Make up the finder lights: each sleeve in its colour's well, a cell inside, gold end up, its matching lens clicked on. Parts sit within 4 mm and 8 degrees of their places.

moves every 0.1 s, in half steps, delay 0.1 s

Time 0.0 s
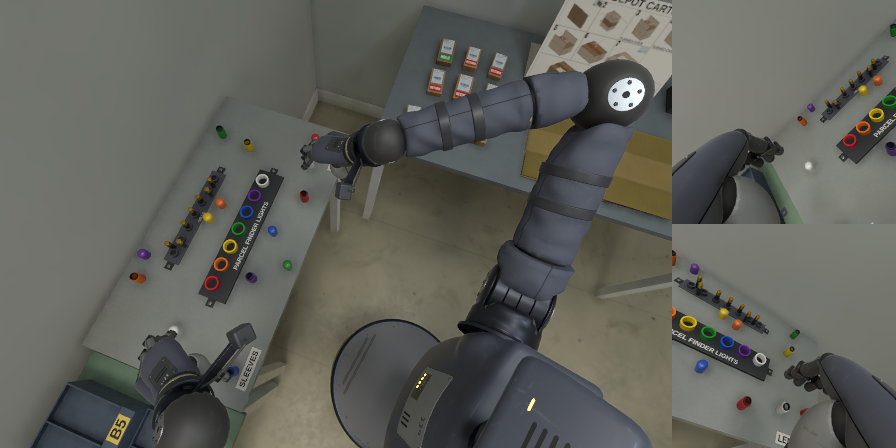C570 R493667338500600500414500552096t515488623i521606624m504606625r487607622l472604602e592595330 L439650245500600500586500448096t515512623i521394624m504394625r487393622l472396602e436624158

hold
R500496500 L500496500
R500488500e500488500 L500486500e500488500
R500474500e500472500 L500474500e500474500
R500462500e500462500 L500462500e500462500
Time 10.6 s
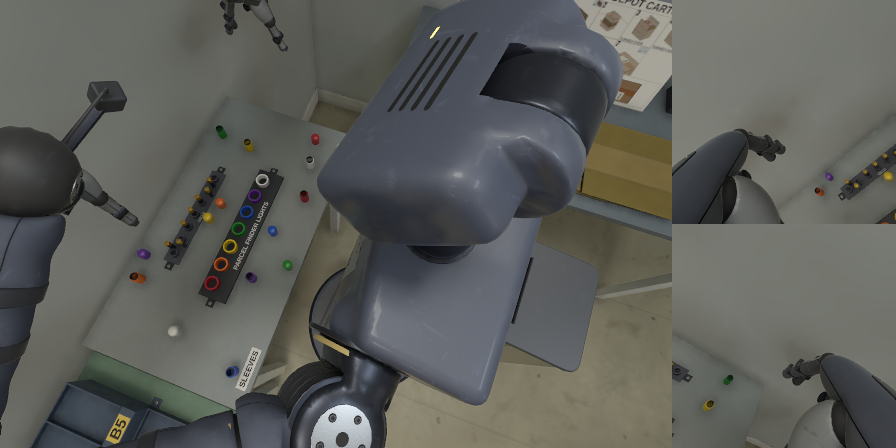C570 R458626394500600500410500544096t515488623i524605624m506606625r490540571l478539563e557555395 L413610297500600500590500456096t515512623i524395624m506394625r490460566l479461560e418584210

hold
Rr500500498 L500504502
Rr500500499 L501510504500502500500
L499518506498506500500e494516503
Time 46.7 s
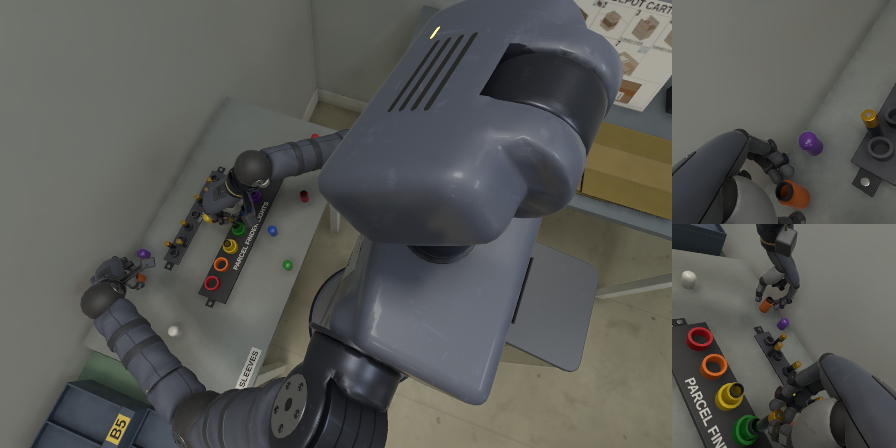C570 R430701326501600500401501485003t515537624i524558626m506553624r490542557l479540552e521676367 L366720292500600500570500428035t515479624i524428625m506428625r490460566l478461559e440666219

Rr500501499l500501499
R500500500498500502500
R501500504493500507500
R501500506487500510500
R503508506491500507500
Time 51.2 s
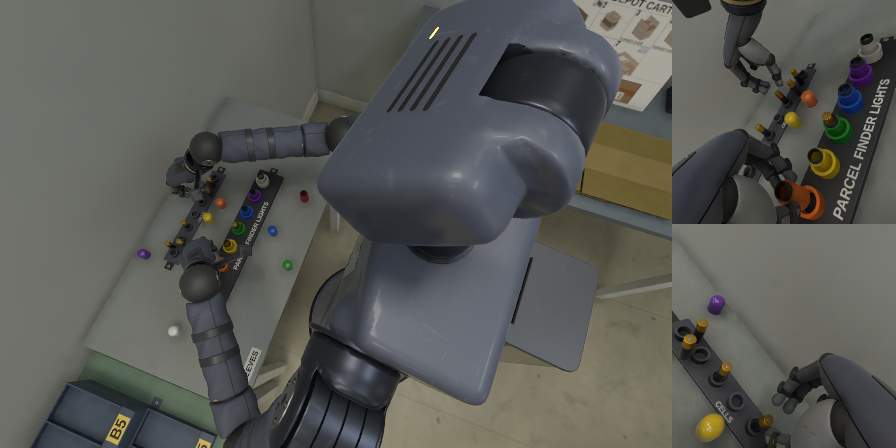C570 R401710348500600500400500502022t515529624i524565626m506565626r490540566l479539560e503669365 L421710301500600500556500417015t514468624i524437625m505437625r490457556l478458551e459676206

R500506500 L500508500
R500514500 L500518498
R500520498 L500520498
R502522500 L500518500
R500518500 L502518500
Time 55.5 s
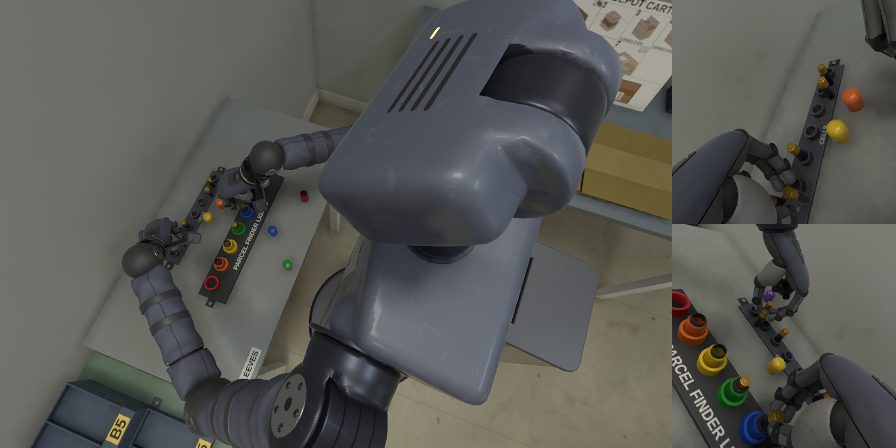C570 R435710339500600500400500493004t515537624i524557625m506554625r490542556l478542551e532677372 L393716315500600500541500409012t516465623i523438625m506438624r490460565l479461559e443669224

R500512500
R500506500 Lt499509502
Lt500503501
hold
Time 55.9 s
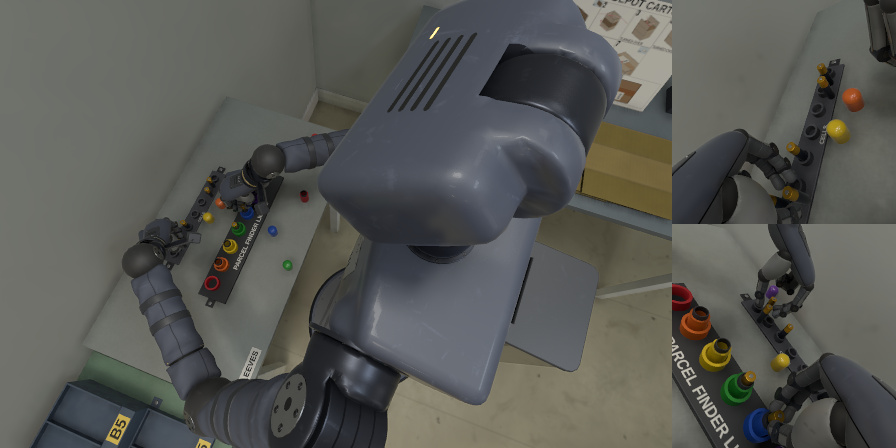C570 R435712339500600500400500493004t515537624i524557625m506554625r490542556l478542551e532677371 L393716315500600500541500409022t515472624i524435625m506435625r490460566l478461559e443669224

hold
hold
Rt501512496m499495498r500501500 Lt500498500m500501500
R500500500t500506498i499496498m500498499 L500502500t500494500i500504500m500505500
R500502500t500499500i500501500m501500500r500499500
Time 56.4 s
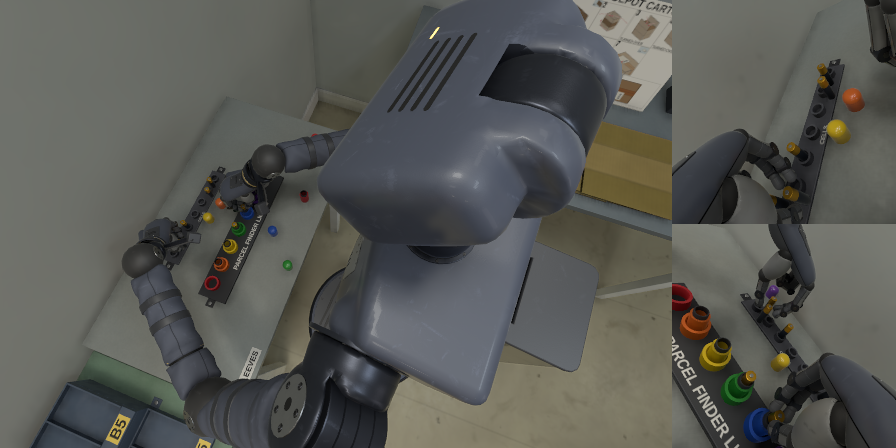C570 R435712339500600500400500493004t515537624i524557625m506554625r490543556l478542551e532677371 L393716315500600500541500409018t515469625i524436625m506436625r490460566l478461559e443669224

Rt500498500i500502500m501502500r500499500 Lt500495500i500504500m500505500
Rt500497500i500503500m500503500 Lt500495500i500504500m500505500
R500492500t500497500i500503500m500504500 Lt500495500i500504500m500505500
R500482500t500494500i500506500m500509500r500499502l500499502 Lt500497500i500505500m500506500
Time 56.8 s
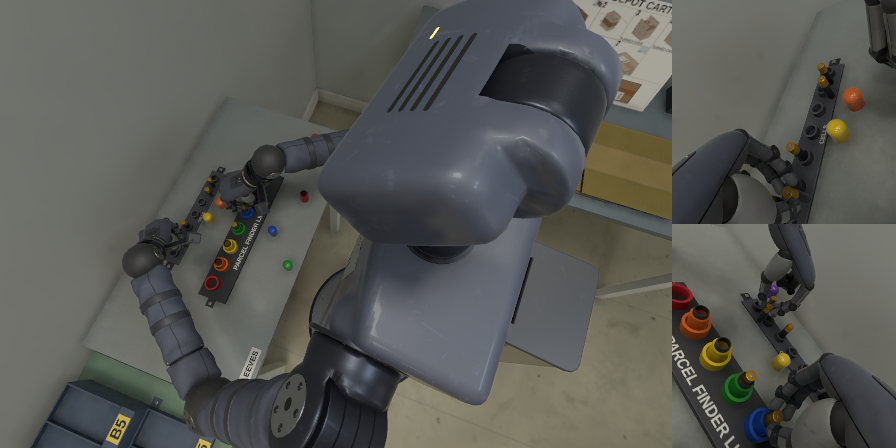C570 R435711339500600500400500493012t515532624i524561625m507558625r490542556l478542551e532677371 L393716315500600500541500409007t515464625i524442625m506442626r490460566l478461559e443669224

R495470505t500496500r500499504l500499503 L500490500t500500499i500505500m500500499
R486466512t500497500l501498506 L502478498t500495498i499501499m500502498
R470472527500502500500r500499506l500500504 L511462492t501488497i499502499m499504498r500500499l501500499
R454480541500504500500l500500502 L526452486500498500500t501486496m499506498r500500497l501500497
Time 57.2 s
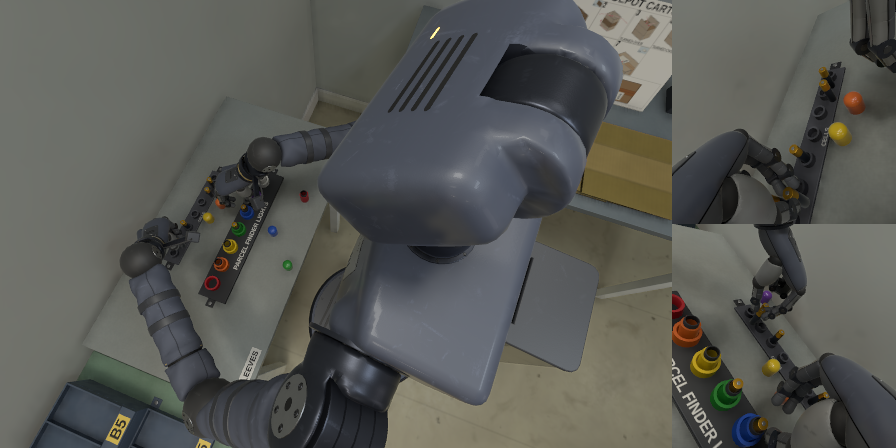C570 R431706342500600500400500494021t515529624i524565625m507565625r490541561l478540556e528675373 L394711314500600500541500409006t515463625i524443625m506442625r490460566l479461559e442669223

R443488549500506500500r500500504l500500502 L547452475500492500500i499504499
R437496554500506500500r500500502 L566456466500488498500i499506498m500507497r500500497l501500497
R436504554500506500500r500500502 L577462460500486498500t501489496i498508497m500508497r500500497l501499497
R437508554500508502500l500500501 L578468458500484500500t501487496
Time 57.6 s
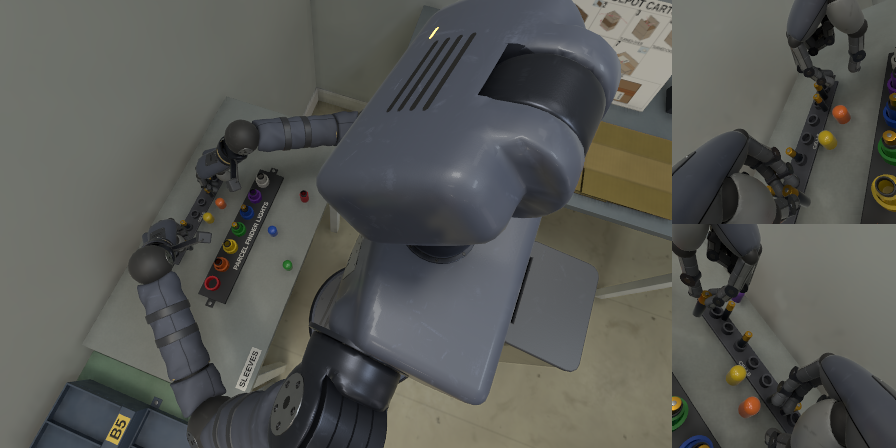C570 R418705353501600500400501498022t515529624i524565625m507565625r490540565l478540558e518671374 L407702308500600500548500412004t515462624i524442626m506443626r490460562l479461555e447671214

R446514547500506502500l500500501 L573482462500486500500t501486495m500508496r500500497l500500498
R457520539 L562494468500490498500r500499497l500500498
R473522524500502500500 L541506479500494498500l500500498
R488518512l501499501 L521514489t500486495r500499498l500499498
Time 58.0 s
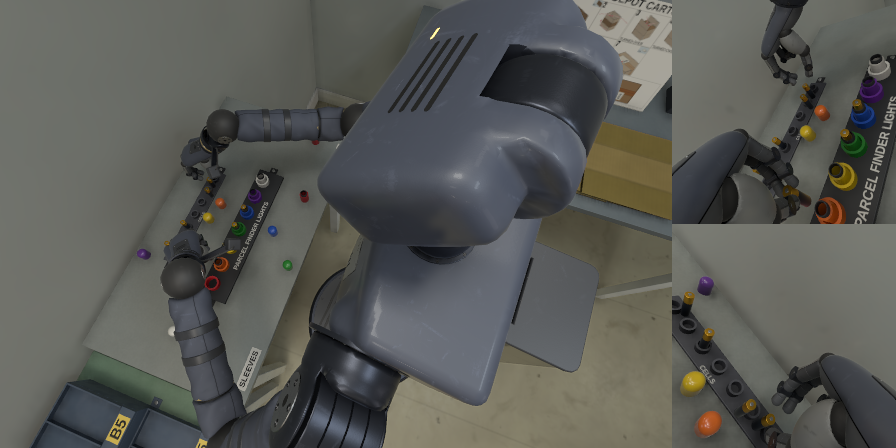C570 R408709361501600499400501501022t515529624i524565625m507565625r490540566l478540559e511669373 L420700301500600501555501417004t516462624i524442625m506443626r490459558l479460552e454673206

R496512503 L508512497t500488496i499507498m500506497
L502504500t500491497i499506498r499499498l500499499
Ll500499499
Lr500499499
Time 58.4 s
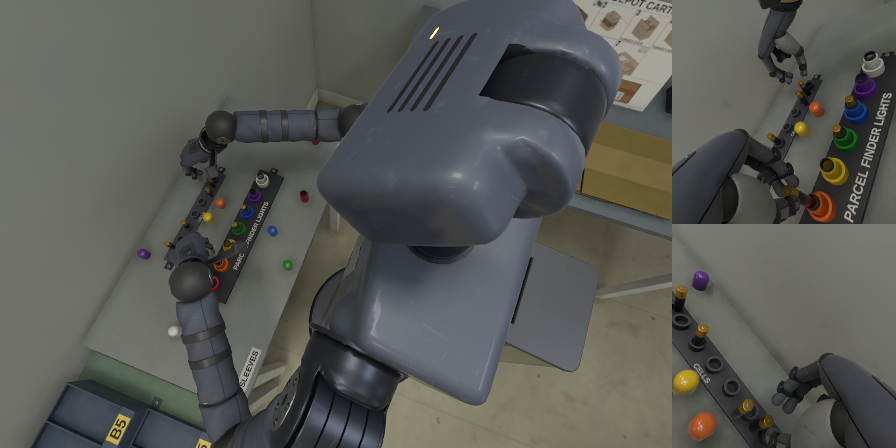C570 R408710362500600500400500502022t515529624i524565625m507565625r490540566l479539559e511669373 L421701301500600500555500417004t515462624i524443625m506443626r490458556l478459551e455674206

Li498505498r500498499
R502506500 L500508502
R502512500 L500516502
R500520500 L500518502
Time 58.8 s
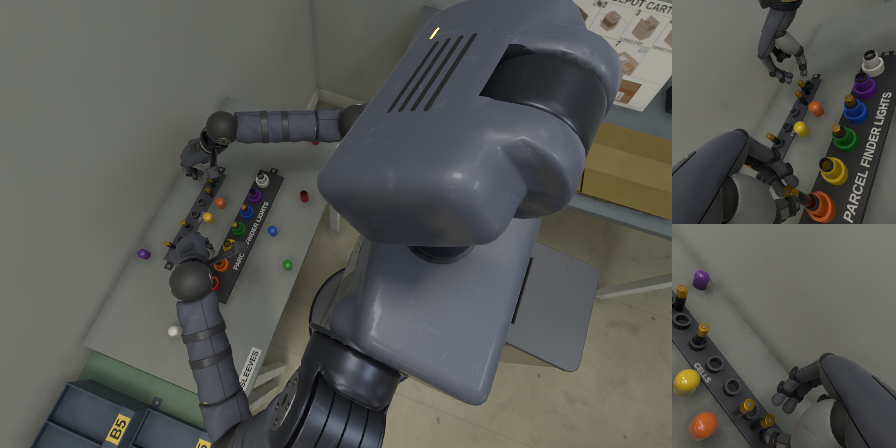C570 R408712362500600500400500502022t515529624i524565625m507565625r490540566l479539559e511669373 L421703301500600500555500417004t515462624i524442625m506443626r490457555l478459551e455674206

R500522500 L500516500
R500518500 L500522500
R500512500 L500528498
R500506500 L500526498
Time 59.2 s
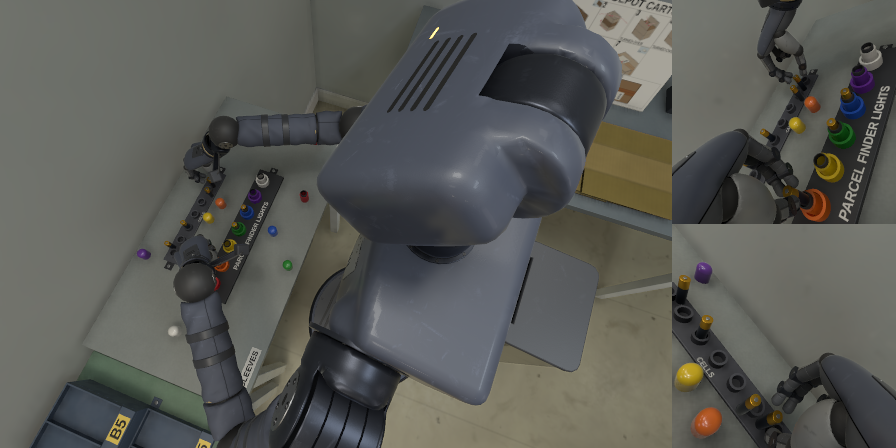C570 R408715361500600499400500502022t515529624i524565625m507565625r490540566l479539559e511670372 L421708301500600500555500417004t515462624i524442625m506443626r490457555l478459551e457675205

L502524498
L502520500
L500514500
hold
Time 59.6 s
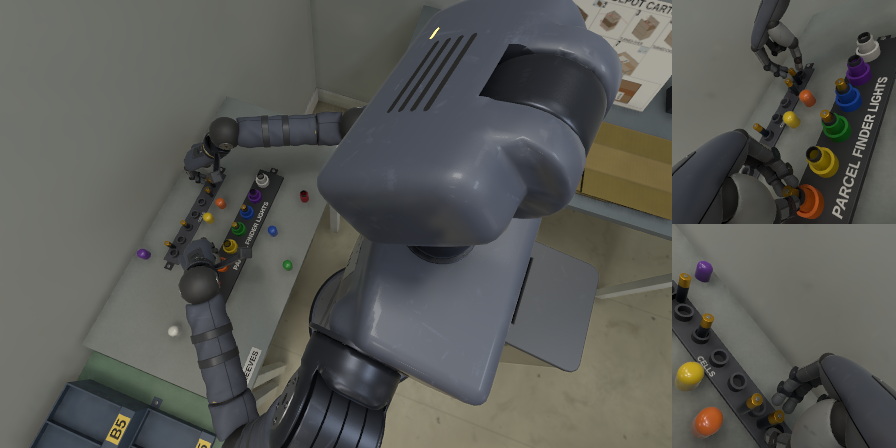C570 R408716361500600500400500502022t515529624i524565625m507565625r490540566l479539559e511670372 L421712301500600500555500417004t515462624i524442625m506443626r490457555l478459551e459675205

R500500500
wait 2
Rt500504500i500495500m499495500 L500500500t500495499i499503499m500503499
R500502500 L500502500t500499500i500501500m500501500
Rt500504500i500494500m500495500 Lt500501500i500498500m500498500
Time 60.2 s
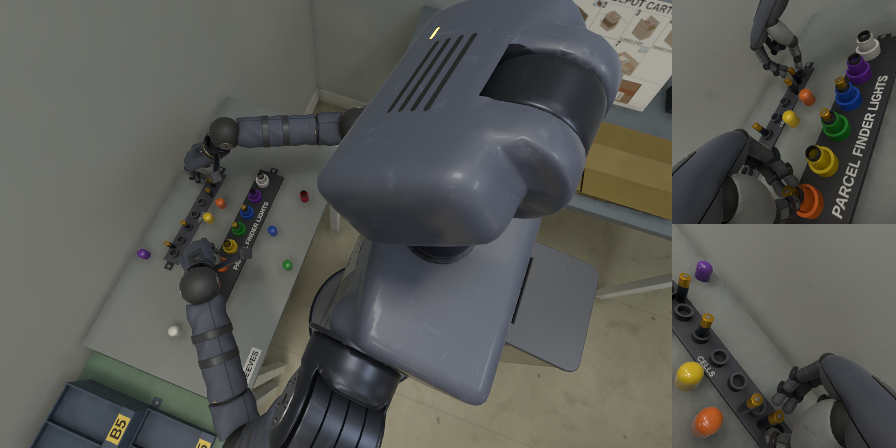C570 R408716362500600500400500502018t515530624i524563626m506563625r490540566l479539559e511670371 L421712301500600500555500417005t515463625i524442625m506443626r490457555l478459551e459675205

Rt500504500i500494500m500495500 L502500500t500502500i500497500m500497500
Rt500504500i500494500m500495500 L502488500t500503500i500496500m500495500
R500498500t500504500i500494500m500495500 L498476498500498500500t500508499i500492500m500492500r500501502l500501501
R500488500t499500500i499496500m500499500 L489468483t500514500i500487500m500487500r500504503l500502505
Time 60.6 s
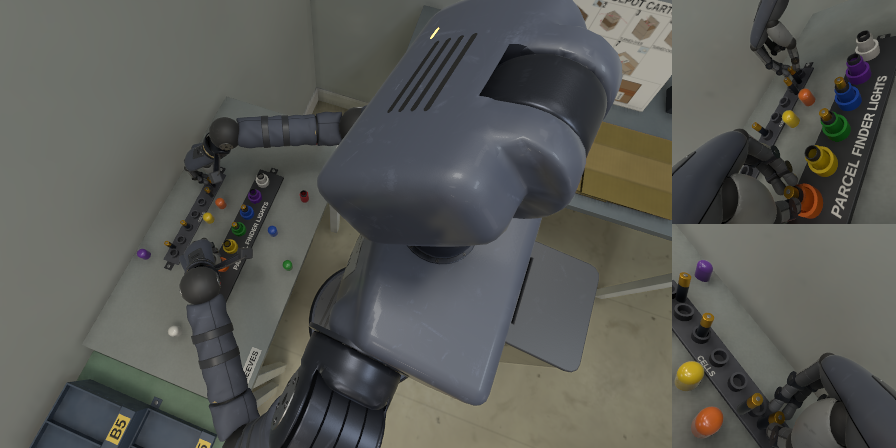C570 R408716361500600500400500502008t515534625i524556626m506557625r490540566l479539559e511670371 L421711301500600500555500417012t515466625i524438626m506439626r490457556l478459551e458675205

R504474499t500506498i499497498m500498498r500500499 L478470465500496500500i500491500r500501505l500501504
R518460501t501512496i498496497m500496497r500500497l500500498 L465482441500490500500t500507500i500495500r500501504
R538450500t502516495i499495497m500494497l501500497 L454496422500486500500r500500506l501501504
R565452502t502514496i499494498r500500497 L446506413500484500500l501501504
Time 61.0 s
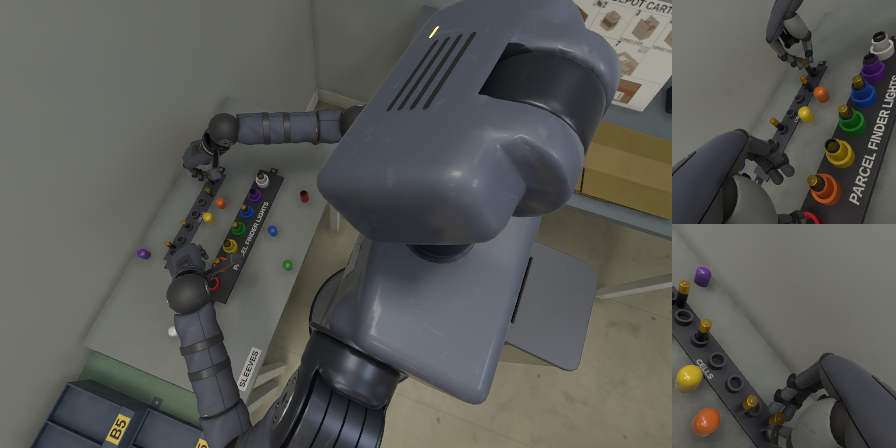C570 R410710362500600500400500502005t515536624i524555625m506556625r490540564l479539558e515670375 L415706291500600500560500420036t515478625i524428626m506427626r490459561l478460555e457670195

R585458503500500500500i499493498r500500497l501501497 L446512411500482500500r500500504l501501504e504462435
R598466503t501512496m499493497r500500497 L446514411500480500500r500500502
R600472505500500500500r500500497l500500498 L446516413500482500500
R594482504r500500497l500500498 L451524420498484500500
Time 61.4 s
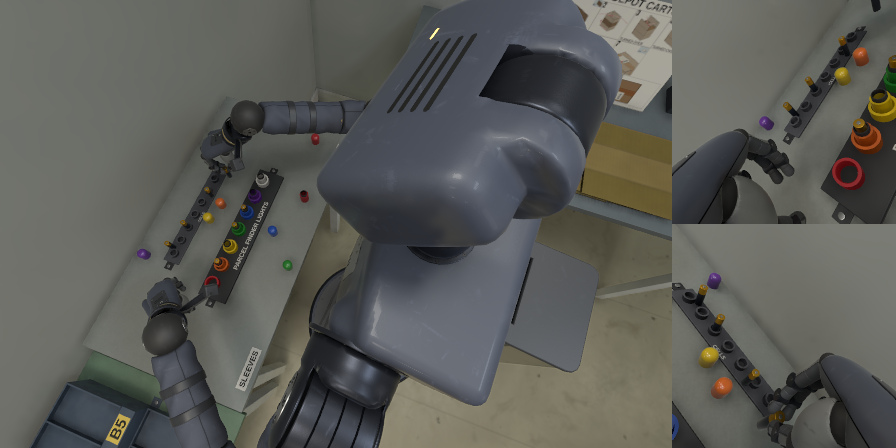C570 R429701363499600500400499502004t516537624i525555625m506556625r490540561l479540555e532670382 L404708272500600501570501429036t515479625i524428626m506427626r490460566l479461559e459662182

R580492504 L457528430498488500500
R555506502r500501498l500501498 L471530454
R529516502 L484526476500498500500
R510514500 L495516493500498500500
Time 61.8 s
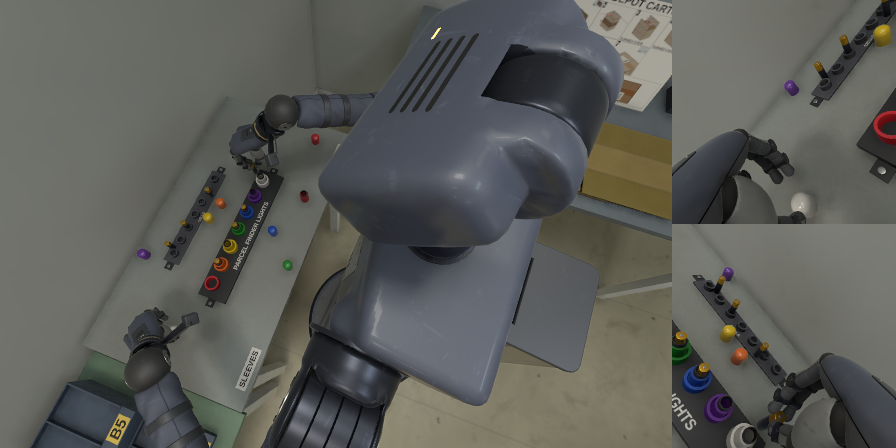C570 R444700364499600500400499502004t516537624i525555625m506556625r491540558l479540552e544669384 L396714259500600500575500434036t515479625i524428626m506427626r490460566l479461560e461659178

Rr499501499l500501499
R500500500
L502500500
Rr500501499
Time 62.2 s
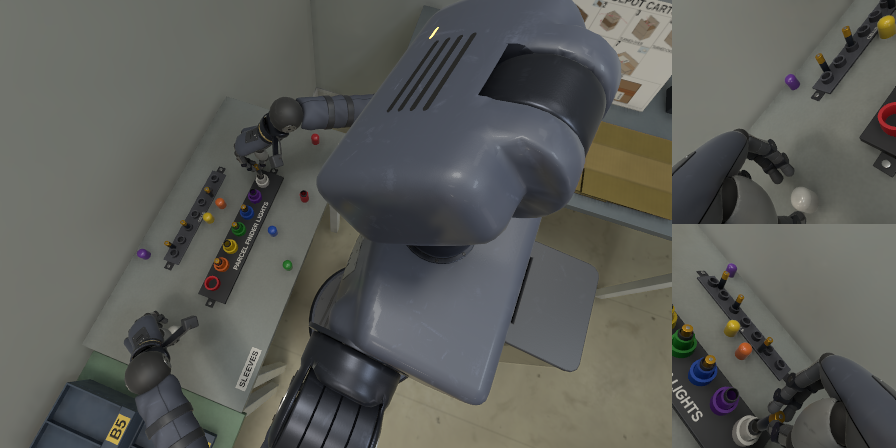C570 R444701364500600500400500502004t516537624i525555625m506556625r490541557l478541551e545669384 L396715258500600500575500434036t515479625i524428626m506427626r490460566l479461560e461659178

hold
R500504500 L500504500
R498512500 L500514500
R498518498 L502524500
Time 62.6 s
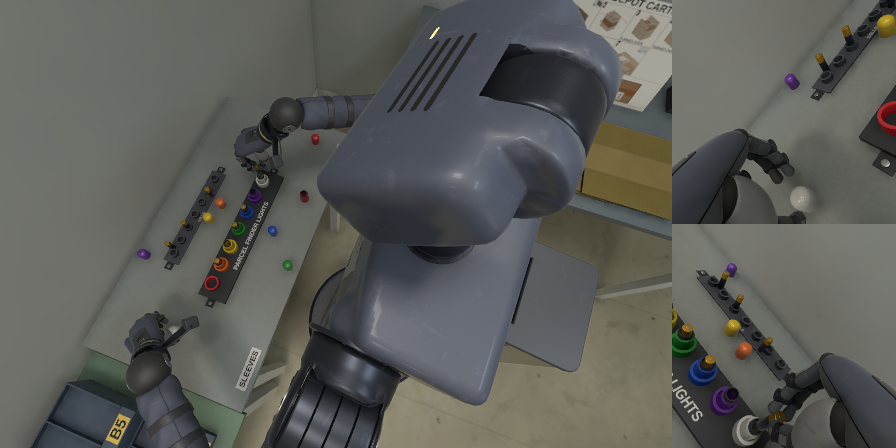C570 R444703364500600500400500502004t516537624i525555625m506556625r490542556l478541551e545669384 L396717258500600500575500434036t515479625i524428626m506427626r490460566l479461560e461660178

R500518498 L502532500
R502520500 L500532500
R500524502 L500524500
R500528502 L500514500
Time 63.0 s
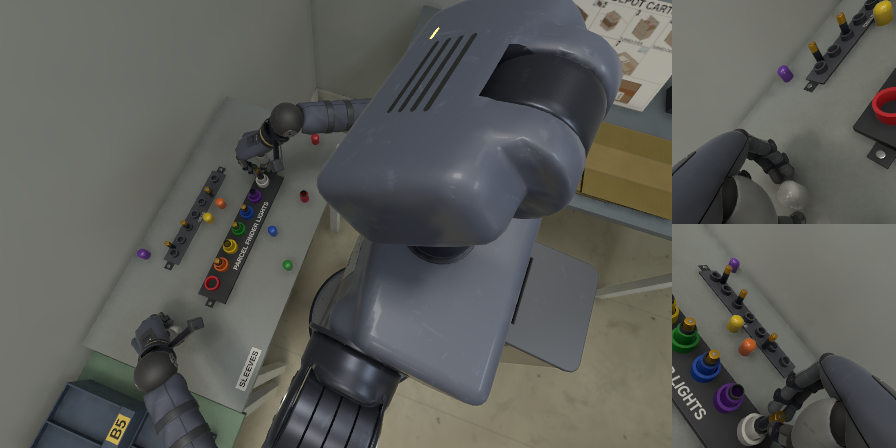C570 R444707364500600500400500502004t516537624i525555625m506556625r490542556l478541551e546670383 L396723258500600500575500434036t515479625i524428626m506427626r490460566l479461560e462662179

R500526500
R500520500
R500514500
R500508500
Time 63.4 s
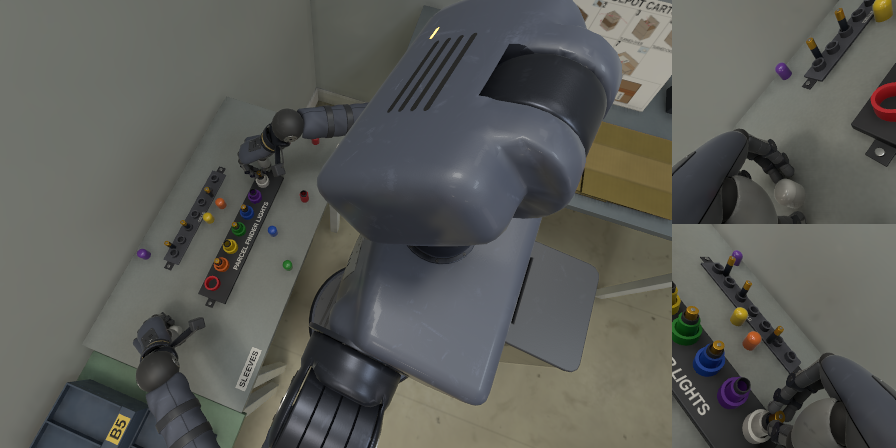C570 R444712364500600500400500502004t516537624i525555625m506556625r490542556l478541551e546671382 L396724258500600500575500434036t515479625i524428626m506427626r490460566l479461560e462662180

R500504500
hold
hold
hold
Rt500506498i499496499m500497499 L500502500t500491500i500509500m500509500
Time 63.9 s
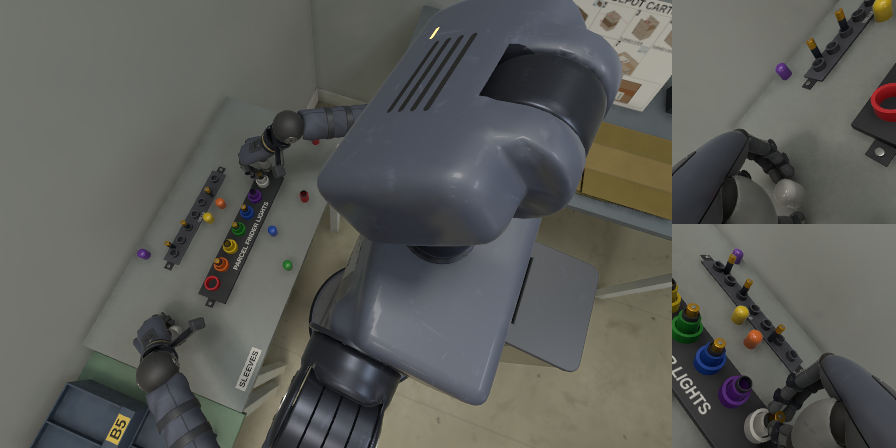C570 R444712364500600500400500502004t516537624i525555625m506556625r490542556l478541551e546671382 L396724258500600500575500434036t515479625i524428626m506427626r490460566l479461560e462662180

R500502500t499500500i500499500m500499500 Lt500487500i500513500m500513500
Rt500499500i500501500m500502500 L500502502t500493500i500507500m500507500
R500500500t500498500i500503500m500503500 Lt501489497i499505498m500505498r500500499l500499499
R500494500t500497500i500504500m500504500 Lt503474490i498510496m499510494r500500497l500500498
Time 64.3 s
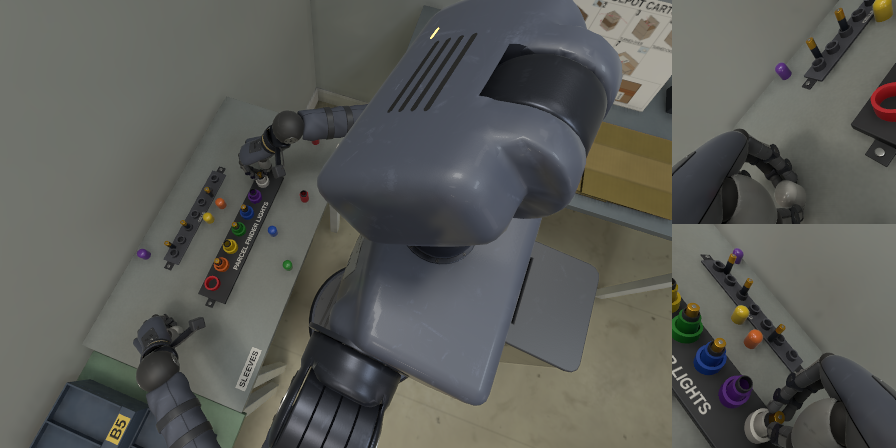C570 R444713364500600500400500502008t515535624i525557626m506558625r490542556l478541551e546671381 L396724258500600500575500434020t515471625i524436626m507436626r490460566l479461559e462663180

R502486500t500493500i501509500m500507500r500499502l500499502 L502498500t504462482i497518493m499517491l501500497
R502476502t500495500i499508500r500497503l500499504 L502488500t504463481i497520492m499519490r500500497l501499497
R507468503i499505500r500499506l500499503e500486516 L503472504t504463481i497522491m499520490r500500497l501499497
R520466511500502500500t500499500r500500504l501499505 L509452521500502500500r500500497
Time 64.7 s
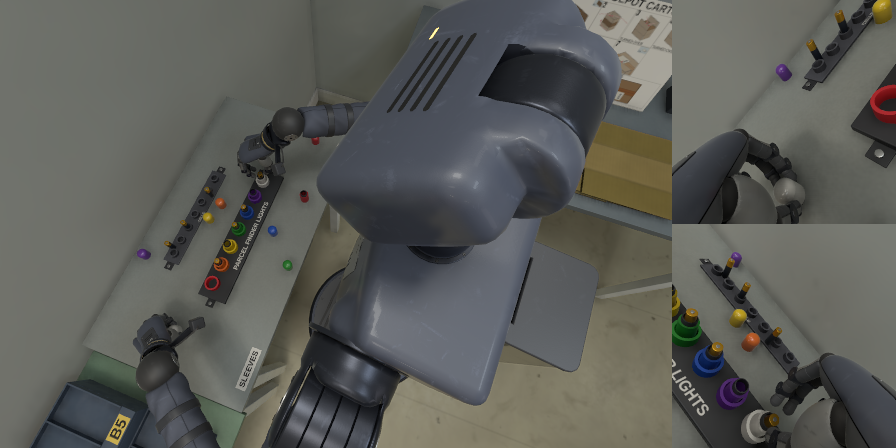C570 R445708364500600500400500502021t515529624i524565626m506565625r490540560l478540554e546670383 L396721259500600500575500434016t516467624i525436625m506436625r490460562l479460556e462662179

R533468519500504500500r500499503 L518440540r500500497l500500498
R546472525500508500500r500500502l501499504 L530446564500504500500i494520492r500500497l500500498
R553474530500510500500r500500502l500500502 L541458583500508500500t504465482i494518493l500500498
R557478532500510500500r500500502 L545470592500510500500t504466483r500499498l500499498
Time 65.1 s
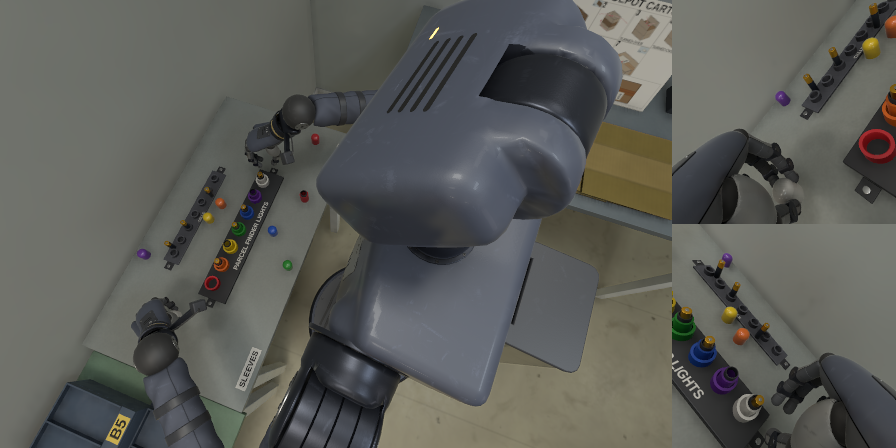C570 R454701369499600500400499507022t515529624i524565626m506565625r490540564l479539559e555665388 L402710272500600500573500432015t516466623i525438625m504436625r490460558l479460553e459665185

R557480532500512498500r500500502 L545480592500510500500
R559482531500514498500 L545484594500512500500t503467484r500499499l500499499
R560482533500514500500 L545484594500512500500
R560484533500512500500 L545484594500514500500t503468485i496518493m501520491r499499499l500499499
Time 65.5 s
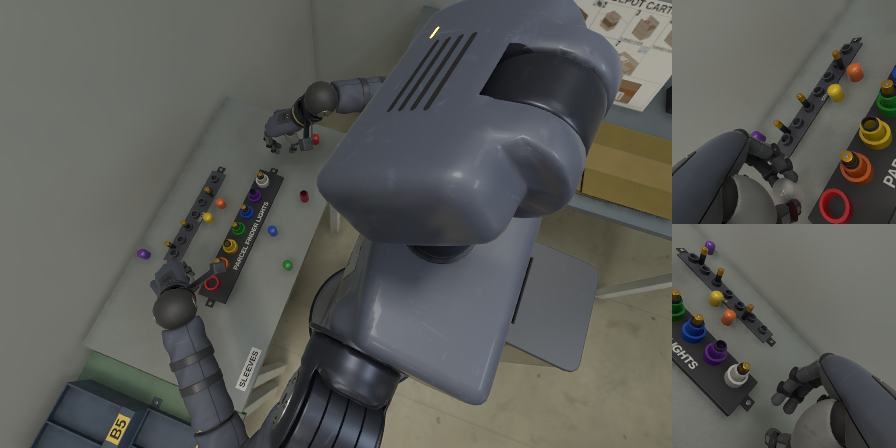C570 R466697377499600500401499517022t515529624i524565626m506565625r490540565l479539559e569656392 L411706292500600500567500426015t516466623i525438625m504436625r490459557l478459552e457672200

R560488533500512500500 L547486594500514500500
R558490534500512500500 L547486594500514500500
R555494530500510498500 L545486592502514500500t502469486r500499499
R544500524500508498500 L545486592502514500500t502470486m503519491
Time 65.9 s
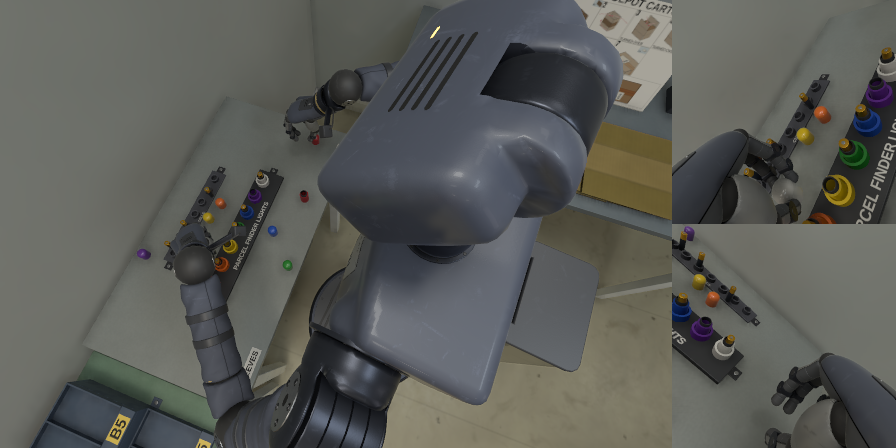C570 R479695384500600500403500525022t515529624i524565626m506565625r490540566l479539559e582643395 L421703313500600500559500419014t516466623i526438625m503436625r490458556l478458551e454676218

R533508519 L545486592500514500500
R520512513500502500500 L545484594500514500500i495517493m502519491
R509512507 L545484594500512500500
L547486594500512500500t502471487m500517492
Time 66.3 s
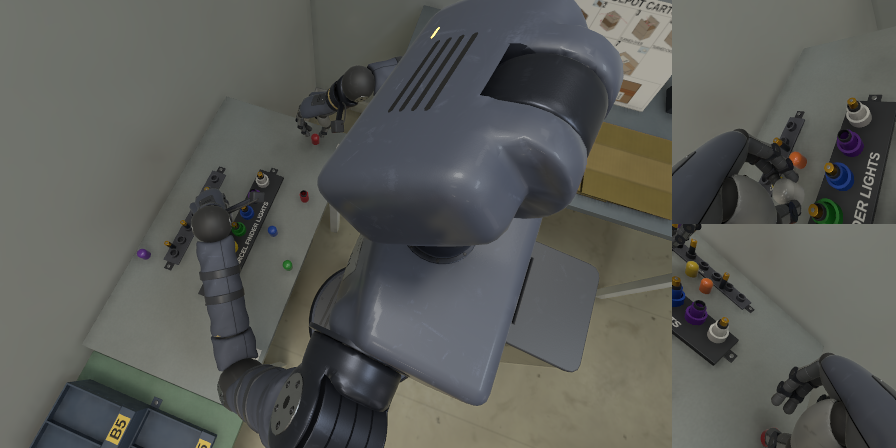C570 R484697387500600500404500528022t515529624i524565626m506565625r490540566l479539559e586639394 L430700334500600500550500414016t515467624i525438625m506435626r490457556l478458551e454677237

L546486592500512500500
R500500498 L545490592502510500500t504470487m499518492
L544496590502510500500e497474575
L541510581502508500500t505469486m499519491e481466562
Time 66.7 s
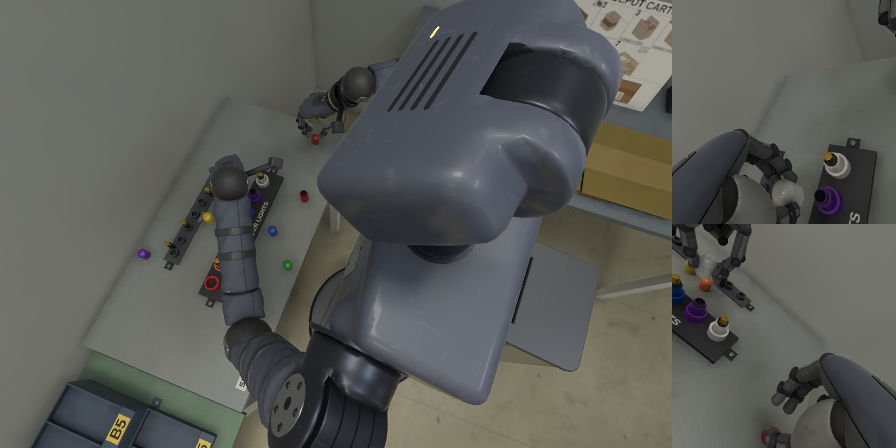C570 R484697387500600500404500527022t515529624i524565626m506565625r490540566l479539559e586639394 L440698354500600500543500410016t513468624i524438625m505435626r490457556l478458551e454673255

R500500500 L532526566500506500500e477466546
L518532540e480474525
L506528515t505467485i497518493m501520490e483484505
L500518500e489494496
